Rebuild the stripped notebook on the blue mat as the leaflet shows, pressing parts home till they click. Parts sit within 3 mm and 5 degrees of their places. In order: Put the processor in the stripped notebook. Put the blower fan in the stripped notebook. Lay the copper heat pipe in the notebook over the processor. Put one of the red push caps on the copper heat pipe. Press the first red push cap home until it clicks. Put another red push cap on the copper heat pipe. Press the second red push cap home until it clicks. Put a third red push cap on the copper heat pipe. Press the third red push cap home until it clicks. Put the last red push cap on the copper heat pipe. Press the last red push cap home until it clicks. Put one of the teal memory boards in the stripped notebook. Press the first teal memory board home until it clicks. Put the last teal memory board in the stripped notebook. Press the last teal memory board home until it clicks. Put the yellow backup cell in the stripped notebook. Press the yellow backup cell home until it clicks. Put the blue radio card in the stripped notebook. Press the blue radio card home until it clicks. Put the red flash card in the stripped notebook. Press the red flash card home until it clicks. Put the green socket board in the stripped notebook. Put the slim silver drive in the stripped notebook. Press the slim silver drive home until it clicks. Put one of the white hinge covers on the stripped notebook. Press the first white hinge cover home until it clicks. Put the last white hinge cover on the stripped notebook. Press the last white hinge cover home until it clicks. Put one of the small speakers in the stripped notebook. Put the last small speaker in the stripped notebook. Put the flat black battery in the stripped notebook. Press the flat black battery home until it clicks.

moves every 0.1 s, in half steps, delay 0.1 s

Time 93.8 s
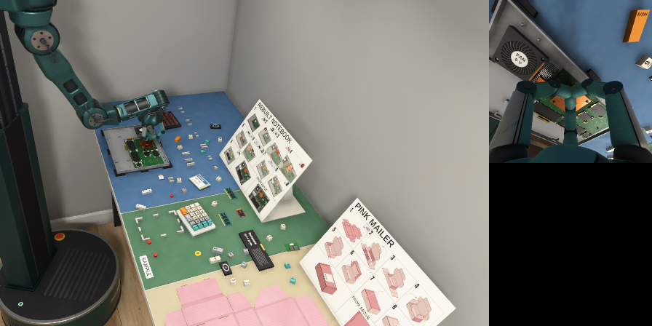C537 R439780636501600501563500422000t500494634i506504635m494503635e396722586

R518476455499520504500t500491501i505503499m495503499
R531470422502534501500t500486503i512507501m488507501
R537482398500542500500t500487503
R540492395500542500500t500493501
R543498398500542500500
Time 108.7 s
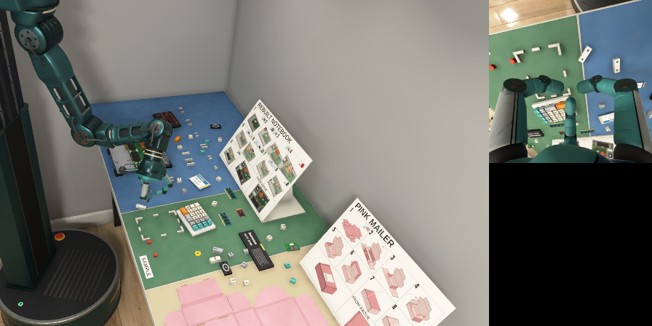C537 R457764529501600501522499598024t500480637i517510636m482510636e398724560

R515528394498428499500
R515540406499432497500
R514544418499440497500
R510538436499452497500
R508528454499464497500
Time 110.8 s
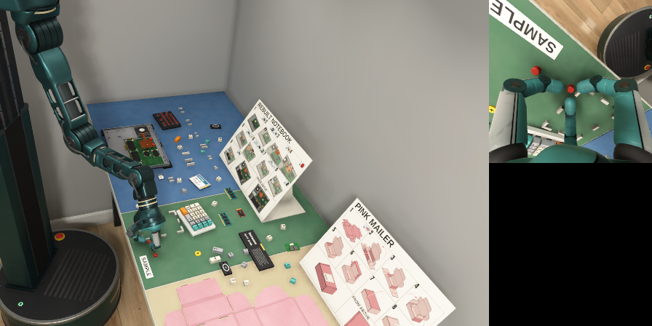C537 R461785497500600500447500585024t500480637i517510636m482510636e397722548

hold
hold
Rt500503500i498499501m502499500
Rt500506500i496498501m504498500
hold
Rt500505500i496498500m504498500
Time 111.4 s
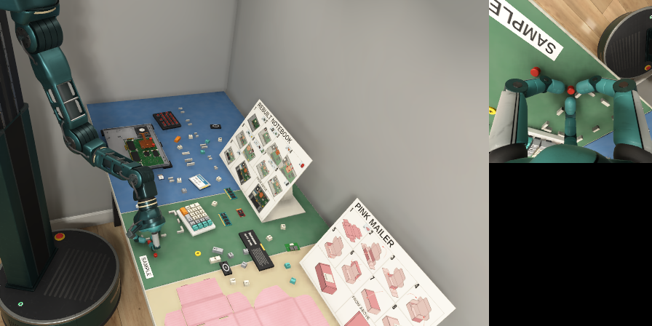C537 R461785497500600500447500585020t500483637i516509636m484509636e397722548

Rt500504500i496497500m504498500
Rt500504500i496497500m504498500
Rt500504500i496498500m504498500
Rt500505500i496497500m504498500
R500502500t500501499i498499499m502499499
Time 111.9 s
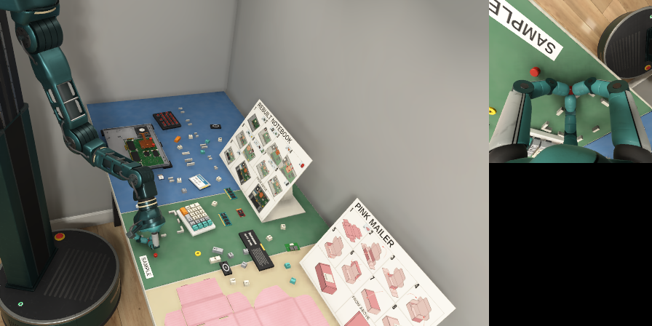C537 R461786497500600500447500585008t500489637i511506637m489507637e397722548

Rt500502497i495497496m504498496
Ri495497495
hold
Ri496498497
hold
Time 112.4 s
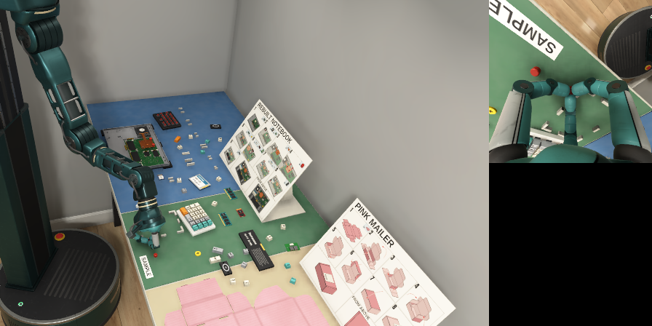C537 R461786497500600500447500585007t500490636i510506636m489507636e397722548

hold
R500494500
R500484500
R500476500
R499470504t500503499i495497496m506497497
R495460522500496500500
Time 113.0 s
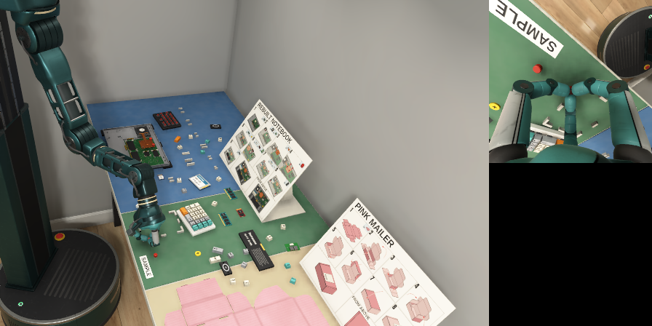C537 R461782497500600500447500585007t500490636i510506636m489507636e396723548

R490454543500492500500t500504498i493496495m507496496
R483466574500488500500m507496495
R478484596500486500500
R474496607502486501500
R474500609502486501500
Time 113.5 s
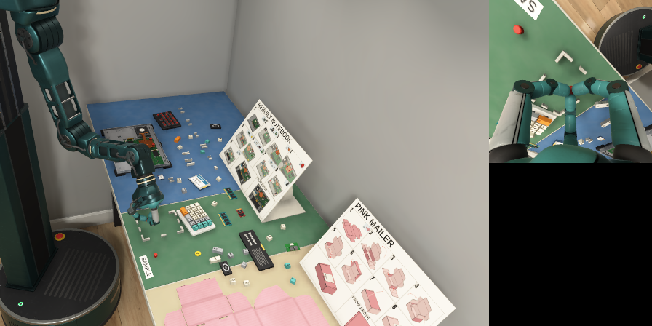C537 R457774514501600499439501580007t500490636i510506637m489506636e389726556

R474500607502486501500
R475500605502486501500
R474502607502484501500
R474502607500484500500
R472500607500486500500
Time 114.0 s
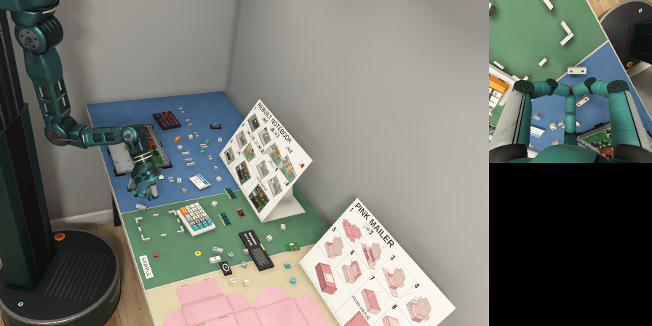C537 R450774543500600500429501571006t500490636i510506637m489506636e375729565

R474500607502486501500
R474502607502486501500
R474502607502486501500
R474500607502484501500
R475500605502484501500
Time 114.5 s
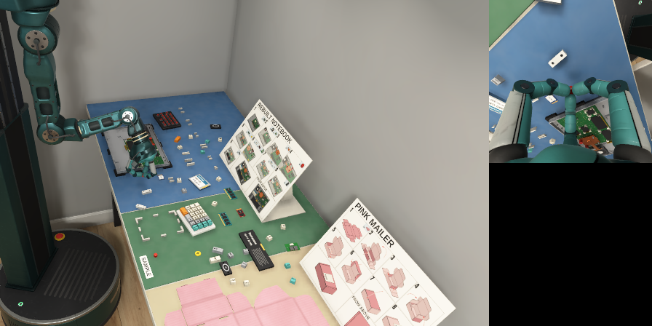C537 R443774571501600499421501561006t500490636i510506637m489506636e366730566

R474500607501486503500
R476500608501486503500
R476500608502486501500
R476502608502486501500
R476500608502484501500
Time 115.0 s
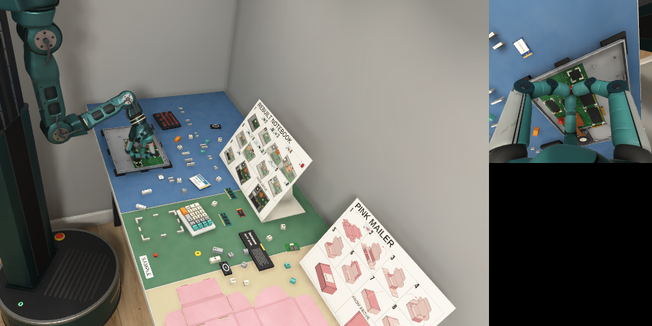C537 R436774599501600499413501549006t500490636i510506637m489506636e369730567

R474500607502484501500t500503498i492496494m507497495
R475500603501486503500
R477500598501488503500
R482502576502490501500
R487506553502492501500
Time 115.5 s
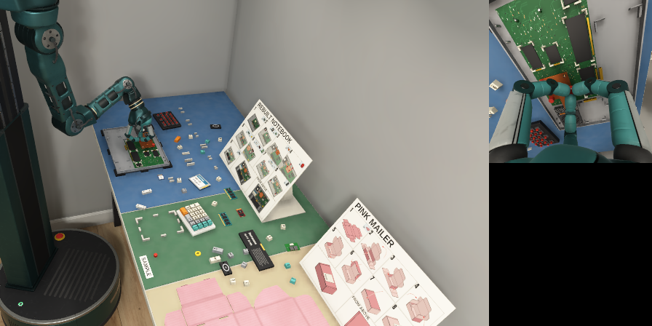C537 R430774626500600499407501538007t500490636i510506637m489506636e376728579

R494512525
R499514508
R501512498
R501510498
hold
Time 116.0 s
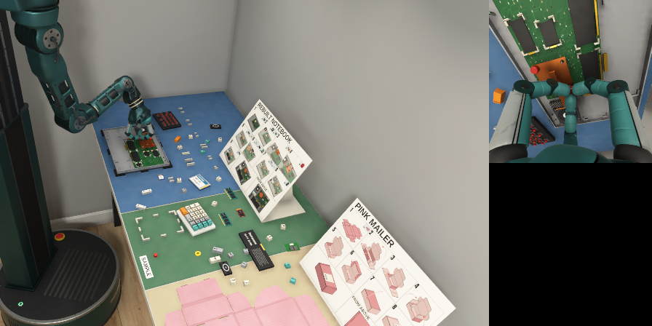C537 R429777631500600500407500536007t500490636i510506637m489506636e378728582

R500504500
hold
hold
Ri492496493m507497495
hold
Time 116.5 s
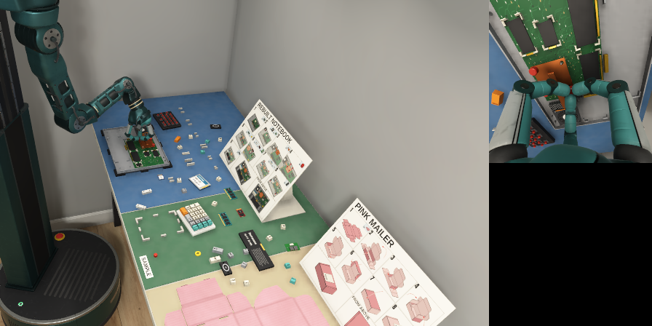C537 R429778631500600500407500536007t500490636i510506637m489506636e377728582

Ri492496493m507497495
R501502503i492496493m507497495
R503504503i492496493m507497495
R503508503i492496493m507497495
R502510501i492496493m507497495
